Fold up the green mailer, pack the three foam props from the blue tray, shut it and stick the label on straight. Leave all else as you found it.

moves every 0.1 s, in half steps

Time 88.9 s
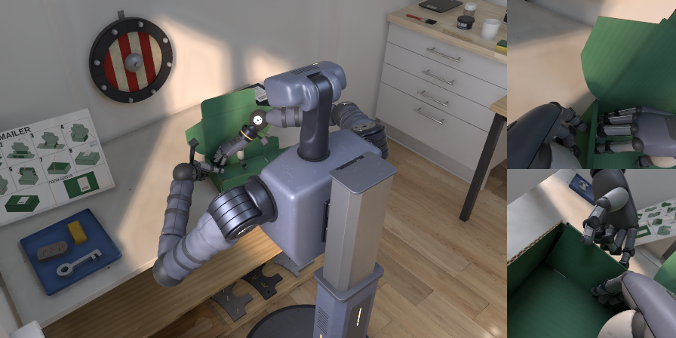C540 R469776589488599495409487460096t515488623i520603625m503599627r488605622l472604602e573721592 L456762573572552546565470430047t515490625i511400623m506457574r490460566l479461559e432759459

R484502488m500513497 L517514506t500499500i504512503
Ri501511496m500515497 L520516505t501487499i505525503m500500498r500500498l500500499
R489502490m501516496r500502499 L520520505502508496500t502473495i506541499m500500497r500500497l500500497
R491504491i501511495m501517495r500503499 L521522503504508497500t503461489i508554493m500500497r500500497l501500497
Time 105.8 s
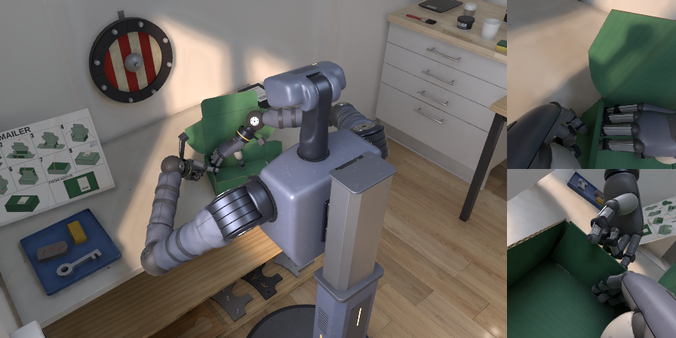C540 R466777588489599495409487461096t515487622i521606624m504601627r487604622l472605602e570722592 L453762573580551532556457429043t515489624i512406624m506456574r490460566l479461560e424752463

Rr501513495
Rt500507502 Li510542495
Rr501514495
hold
L552498508
Rr501514494
Rr501515494
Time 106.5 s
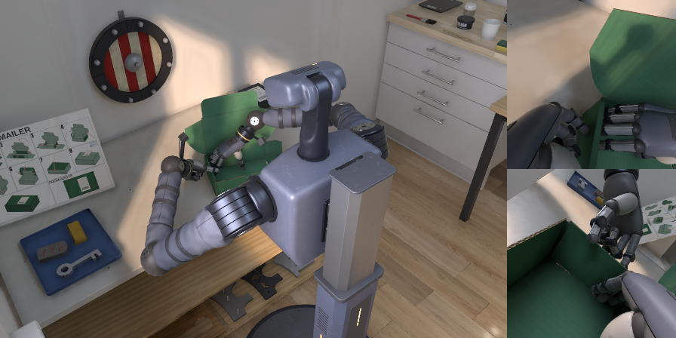C540 R466776588489599495409488461096t515488623i521605624m504602627r487605622l472605602e570722592 L453762573580551532556457429043t515489624i513406624m506456574r490460566l479461560e424752463

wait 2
Rr501516494
Rr501516493 Li509542495
Rm493536485
Rr501516493
Rt500506501r501517493
hold
Rt500505501
Rr502517493
Rt500504500
R473500482r502517493
hold
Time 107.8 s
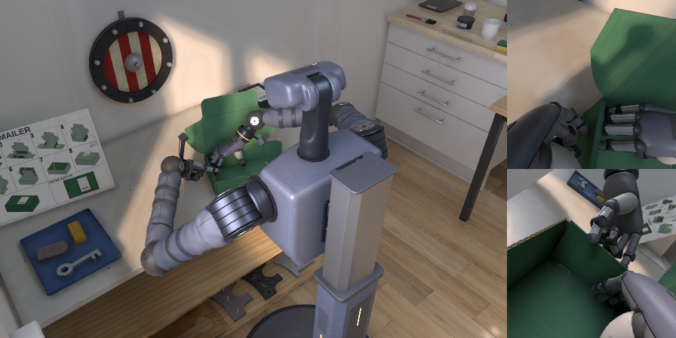C540 R467776588489599495409488461096t515488622i521605624m504603627r487606622l472605602e570721592 L453762573580551532556457429043t515489624i513406624m506456574r490460566l479461560e424752463

Rr502517492
hold
Rr502518492
Rt501504501m493534486
hold
Rm493533486
hold
hold
Rm493532486
hold
Rm493531486r502518493
hold
hold
Rr502518492
hold
Rm493531486
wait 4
Rm493533487
Rr502519491
hold
Rm493533486
hold
hold
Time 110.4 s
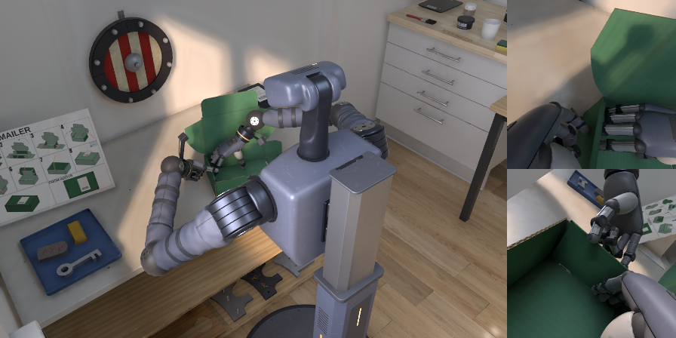C540 R467776588489599495409488461096t515488622i521605624m504603627r488606622l472605602e570721592 L453762573580551532556457429043t515489624i514406624m506456574r490460566l479461560e424752463

R471500486497490501500 L554498508505518489500
R471500490497484501500 L554498508504516487500
R471500490497482501500 L553496510504514487500
R470498492497480501500r502519491 L555498511
